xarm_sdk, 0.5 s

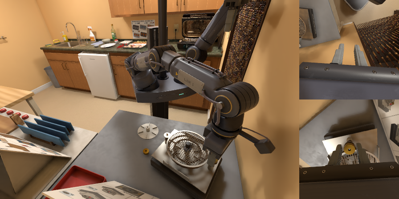R 676 -52 133, 0 0 -100, 49 -87 0, 34. L 354 159 453, 0 0 -100, -61 79 0, 24. Base. Camera 884 -286 539, -82 15 -56, 22 97 -6
right.set_servo_cartesian([675.6, -52.4, 133.2, -179.9, 0.1, 29.5])
right.set_gripper_position(264)
left.set_servo_cartesian([353.9, 158.8, 452.7, 179.8, 0.0, -142.6])
left.set_gripper_position(187)
base.move(0.0, 0.0, 0.0)

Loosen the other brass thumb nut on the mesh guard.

right.set_servo_cartesian([675.9, -52.3, 133.5, -180.3, -0.2, 29.5])
right.set_gripper_position(1)
left.set_servo_cartesian([353.7, 158.9, 452.8, 179.7, 0.0, -142.6])
